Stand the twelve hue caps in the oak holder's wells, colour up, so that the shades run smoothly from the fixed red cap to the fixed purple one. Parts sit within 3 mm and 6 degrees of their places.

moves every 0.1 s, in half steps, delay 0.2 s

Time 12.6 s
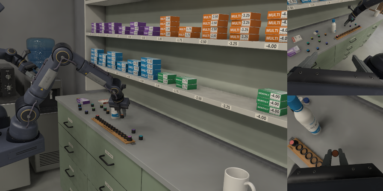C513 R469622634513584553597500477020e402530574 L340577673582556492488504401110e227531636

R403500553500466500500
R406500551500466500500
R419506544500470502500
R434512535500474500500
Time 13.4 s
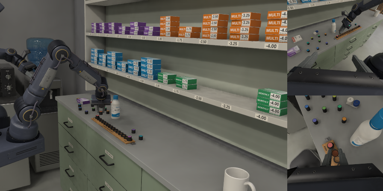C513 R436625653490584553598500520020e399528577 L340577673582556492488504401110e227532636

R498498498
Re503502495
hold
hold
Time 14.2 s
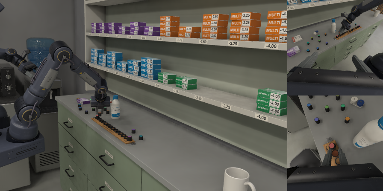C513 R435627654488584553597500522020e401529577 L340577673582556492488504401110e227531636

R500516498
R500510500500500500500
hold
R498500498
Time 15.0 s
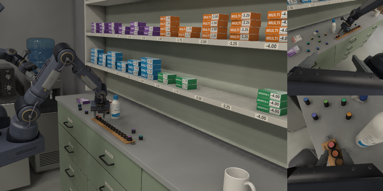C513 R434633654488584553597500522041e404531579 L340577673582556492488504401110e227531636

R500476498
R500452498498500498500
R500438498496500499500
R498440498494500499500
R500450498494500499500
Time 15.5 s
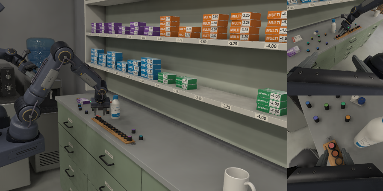C513 R435627654488584552597500522041e401529578 L340577673582556492488504401110e227531636

R500462498495500497500
R498478498
R498490498498500500500
R500498498
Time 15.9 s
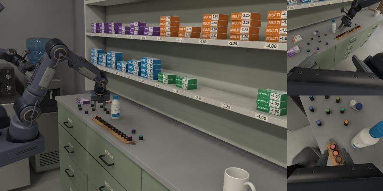C513 R434618654489586549598500522041e396526576 L340577673582556492488504401110e227531636

hold
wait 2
B500500498
B500500492
B500500482
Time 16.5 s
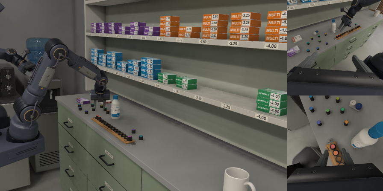C513 R435618653489587548598500522041e396526576 L340577673582556492488504401110e227531636

B500500472
B500500463
B500500455
B500500446
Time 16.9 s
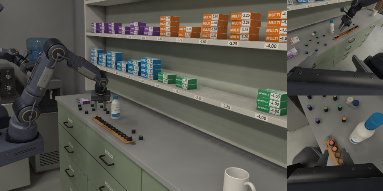C513 R437618647491587549598500518041e395526572 L344577671582556488484504401110e229531640

B500500438
B500500433
B500500427
B500500422
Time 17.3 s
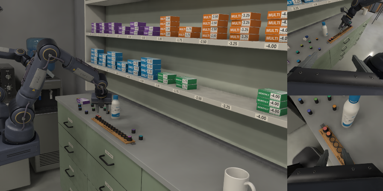C513 R443618627498587550600500503041e390526559 L355577665579556476469504405110e236531651

B500500418
B500500416
B500500413
B500500415
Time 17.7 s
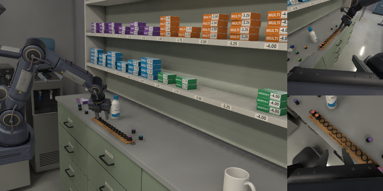C513 R447618597509587549598500481041e381526541 L369577653572556460449504414110e250531665

B500500414
B500500417
B500500422
B500500425
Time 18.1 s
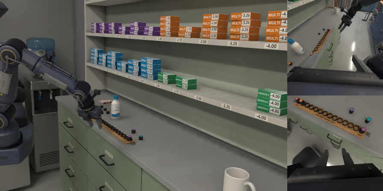C513 R443618562521587545590500457041e365526525 L381577636560556443429504429110e269531677

B500500431
B500500435
B500500444
B500500452
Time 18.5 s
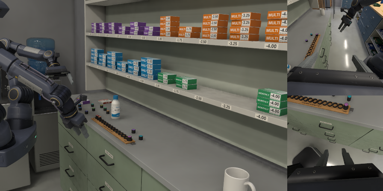C513 R433618534530587540579500439041e349526514 L388577619546556432416504446110e287531683

B500500461
B500500469
B500500480
B500500488
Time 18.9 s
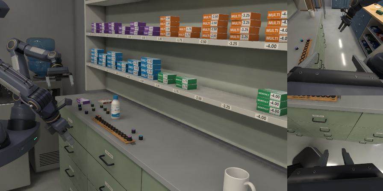C513 R423618516536587535570500428041e337526509 L391577607536556426409504459110e300531685

hold
hold
L499500504500500500460
L505506525502494502460
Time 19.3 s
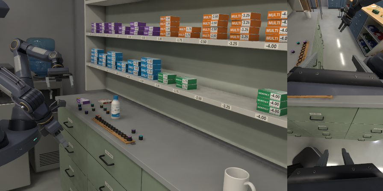C513 R420618511537587533567500425041e333526508 L391577603533556424407504462110e304531685

L511512551503490503460
L519520580504484507500
L524526601506478509460
L527530609508476509460
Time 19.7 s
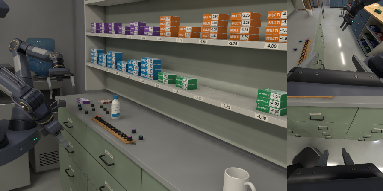C513 R420618512537587533567500426041e333526508 L393578608535558426409503459105e302532684

L528530611508476509466
L528530611508476509500e499492486
L526530613508476510500e508490488
L526530613508476510500
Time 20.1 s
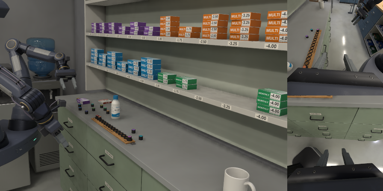C513 R420618512537587533567500426041e333526508 L398584630542563435416500445047e298532681

L526530613508476509500
L526530611508476509500
L522530614508476509500
L515530611508476510500
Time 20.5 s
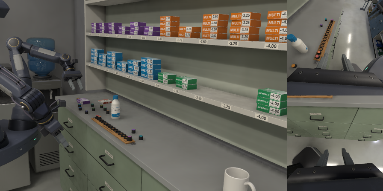C513 R420618512537587533567500426041e333526508 L404590653548569445427497432042e301529678

L510530612508476510500
L504530614508476509500
L498530615508476509500
L490532615508476509500
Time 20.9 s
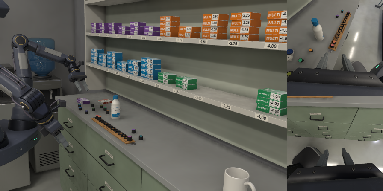C513 R420618512537587533567500426041e333526508 L408597676551575458439496421042e310525675

L484530610508478509500
L477530613508476509500
L469530613508476509500
L462530610508476509500
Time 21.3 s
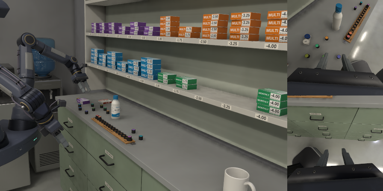C513 R420618512537587533567500426041e333526508 L407603699552580470453497412042e322522673

L459528607508478509500
L455528606506482507500e612524509
L451528605503488505500
L450528601
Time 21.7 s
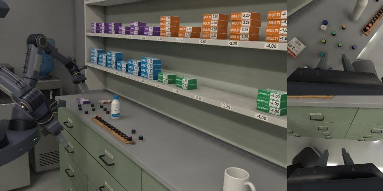C513 R420618512537587533567500426041e333526508 L400610722551584482469499405042e340522672

L448528601
L450528601
L449528599502500500500
L449528599
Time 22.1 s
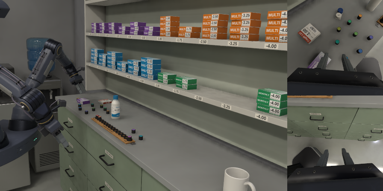C513 R420618512537587533567500426041e333526508 L390616743549586486474499404042e359532681

L451528594
L458530581
L467530564
L478530541
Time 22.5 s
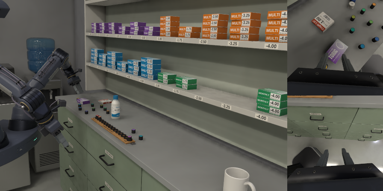C513 R420617512537587533567500426041e333526508 L380622764549586486473500404042e363548699

L488524521
L495514507
L496504501
hold
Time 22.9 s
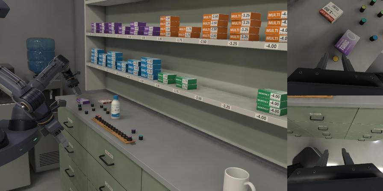C513 R420617512537587533567500426041e333526508 L376628774550586486473500404042e361557708

hold
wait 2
L497496497
hold
L497496497
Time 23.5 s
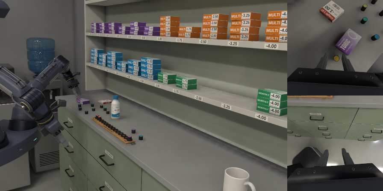C513 R420618512537587533567500426041e333526508 L376629774550586486474500404042e361558708

hold
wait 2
L495510497
L495520495
L495528495
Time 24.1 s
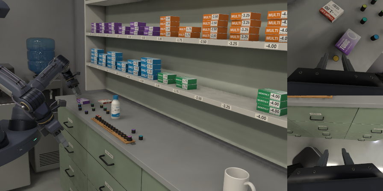C513 R420618512537587533567500426041e333526508 L376629774550586486474500404042e361557708

L495526497500500500467
L495518497
L498508498
hold
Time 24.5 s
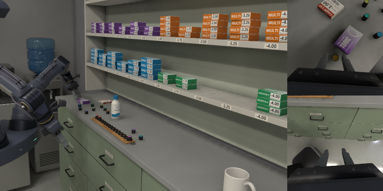C513 R420618512537587533567500426041e333526508 L375634773550586486474500404042e361559708

L498500498
hold
hold
hold
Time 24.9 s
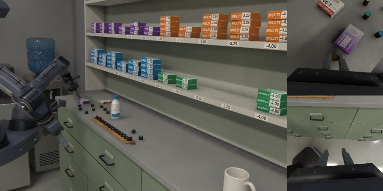C513 R420618512537587533567500426041e333526508 L375635773550586486474500404021e361559709

hold
L499474496e505492493
L503450487500502500500
L518432461500508500500
L533438432500512500500
L544458411500514500500
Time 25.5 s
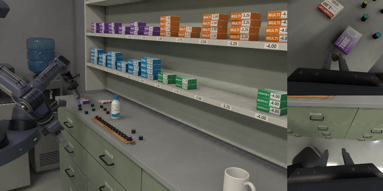C513 R420617512537587533567500426041e333526508 L375631772549586486473500404021e362557707

L550482399500514498500
L550496397500514500500
L551498395500514500500e500444431
L551498395498514500500e492450434
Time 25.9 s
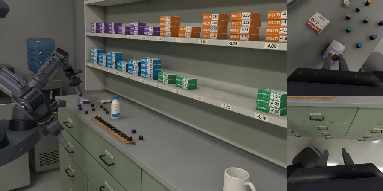C513 R420618512537587533567500425041e333526508 L384622756548586482465500406021e364544694

L550498397498512500500e483454440
L552498397498514500500
L551498395500514500500
L551498395500514500500
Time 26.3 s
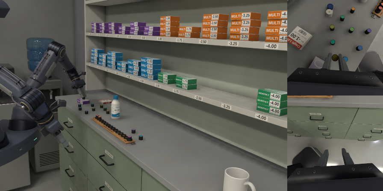C513 R420618512537587533567500426041e333526508 L395622734546586478456500410021e362533680

L551498395500514500500
L552498397500514500500
L554498397500514500500
L552498397500512500500
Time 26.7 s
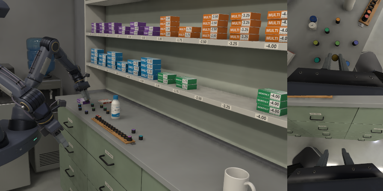C513 R420618512537587533567500426041e333526508 L406622713544586473448500415021e354525671

L550498397498512500500
L551498395498514498500
L552498397500514498500
L552498397500514500500
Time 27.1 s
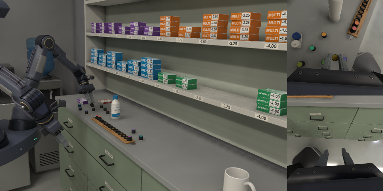C513 R420618512537587533567500426041e333526508 L417622692541586469440500420021e350522667

L550498397500514500500e525500466
L552498397500514500500
L552498397500512498500
L550498399500512498500
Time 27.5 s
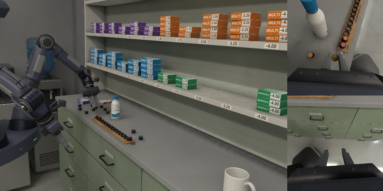C513 R420618512537587533567500426041e333526508 L428622671538586465432500426021e353522662

L549500404500512498500
L544504411500512500500
L536510429498510500500
L521516455498508498500
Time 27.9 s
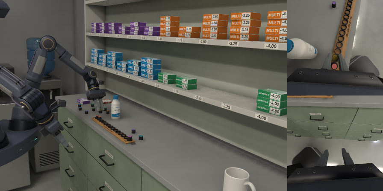C513 R420618512537587533567500426041e333526508 L439622650535586462426500433021e360523654

L511520475
L502514491
hold
hold
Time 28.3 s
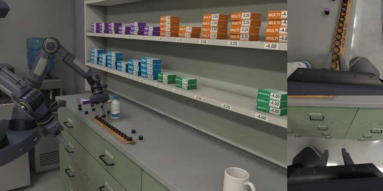C513 R420618512537587533567500426041e333526508 L444626639533586460422500437021e366525649

hold
hold
hold
L498498502
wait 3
L496512501
L496524499
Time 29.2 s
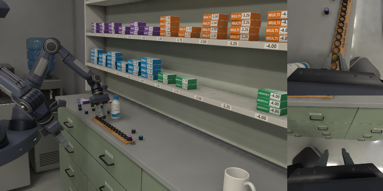C513 R420618512537587533567500426041e333526508 L444626638533585460422500437021e367526649

L496528499
L498524500500500500521
L498516502
L498510500
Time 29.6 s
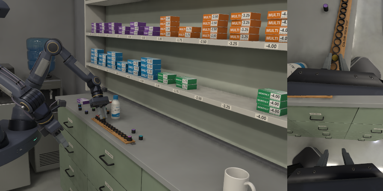C513 R420618512537587533567500426041e333526508 L444631638533585460422500437021e369527649

L498506500
hold
hold
hold
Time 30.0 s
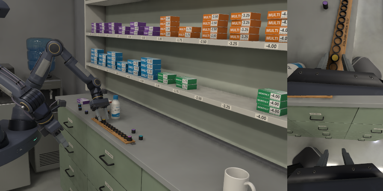C513 R420618512537587533567500426041e333526508 L444633638532586460422500437042e371528649

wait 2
L497478513500498500500
L492458528500492500500
L485452554500482500500
L480464578500472500500
L479478594500466500500
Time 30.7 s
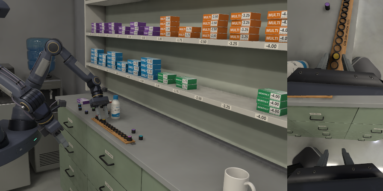C513 R420618512537587533567500426041e333526508 L444629641533586461424500435042e367526650

L478488607500466500500
L478496607500468500500e486496519
L478500607500468500500
L480500607500468500500
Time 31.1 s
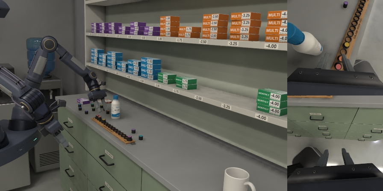C513 R420618512537587533567500426041e333526508 L440624659541585469440500420042e360523656

L481498612502468500500
L481498610502470500500
L482496608500470500500
L480498608500468500500
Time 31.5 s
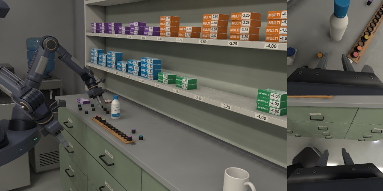C513 R420618512537587533567500426041e333526508 L436624682547586479459500409042e359524660

L481498612500468500500
L480504608500468500500
L480508607502468500500
L483514592502472500500
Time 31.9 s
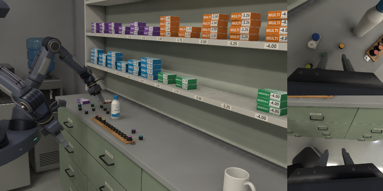C513 R420618512537587533567500426041e333526508 L432624704551586490480500402042e361526664

L487518572502478500500
L490518551500484500500e531522512
L493512532500490500500
L495506517
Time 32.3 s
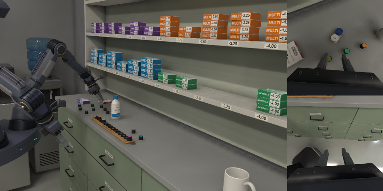C513 R420618512537587533567500426041e333526508 L429627724552586500500500400042e368530668

hold
hold
L498498498
hold
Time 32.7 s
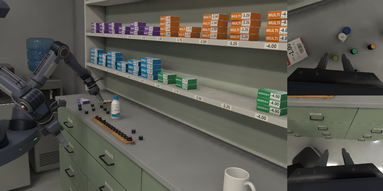C513 R420618512537587533567500426041e333526508 L428629728552586502505500400042e371533670

hold
L498498498
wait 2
L499508496
L497520497
L497528497
L498526498500500500468
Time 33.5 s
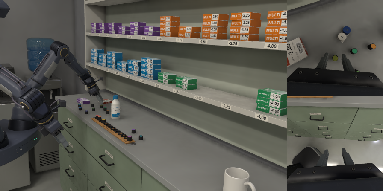C513 R420618512537587533567500426041e333526508 L429630728552586502505500400042e371533670

L498518498
L498510500
hold
hold
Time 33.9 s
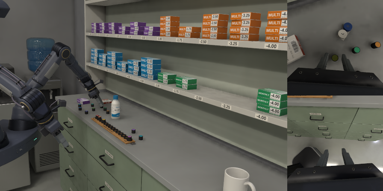C513 R420618512537587533567500426041e333526508 L428635728551586502505500400042e373535671

hold
hold
hold
hold
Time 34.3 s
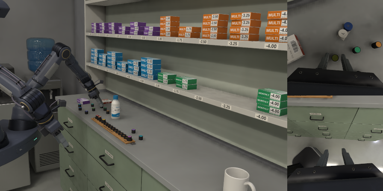C513 R420618512537587533567500426041e333526508 L428635728551586502505500400031e373535671

hold
L499476496
L499452488500504500500
L506436462500514500500
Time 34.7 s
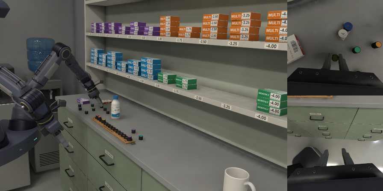C513 R420618512537587533567500426041e333526508 L428635727551586502505500400021e373535671

L513438434500524500500
L520458410500528500500
L521482397500530500500
L522498391500530500500
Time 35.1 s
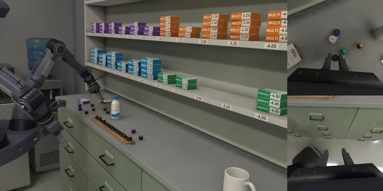C513 R420618512537587533567500426041e333526508 L430623718551586497493500400021e366529667

L521500389500530500500
L522498391498528500500
L522498393498528500500e497494474
L522498391500530500500e502496473
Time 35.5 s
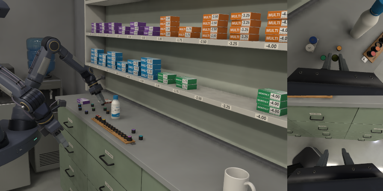C513 R420618512537587533567500426041e333526508 L435622696550586487472501404021e360525662

L522500391500530500500
L522498391500528500500
L522498391500528500500
L520498392498530498500
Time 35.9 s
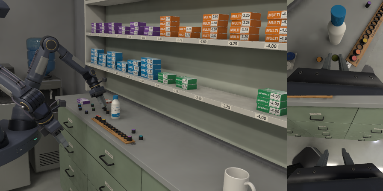C513 R420617512537587533567500426041e333526508 L440622676546586478456500410021e360524657

L520498393498530498500
L520498393500528500500
L520500393500528500500
L517506408500526500500
